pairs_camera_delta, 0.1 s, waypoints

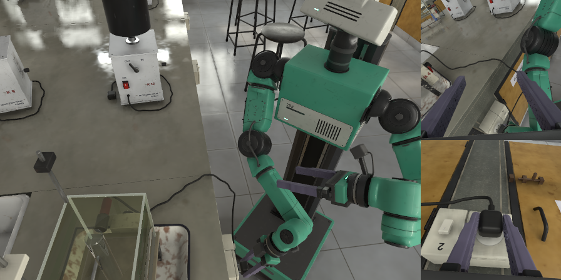R 113 411 963, -50 66 56, 12 69 -71, 35. L 196 89 720, -72 -8 69, 68 -28 68, 80. Camera 1665, 1 -72 -70

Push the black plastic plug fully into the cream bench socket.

R: position x=-18 y=+1 z=-1 rotation rx=-0.2 ry=-1.2 rz=+0.9 grip=-10 | L: position x=-1 y=+0 z=+0 rotation rx=-0.1 ry=+0.0 rz=+0.0
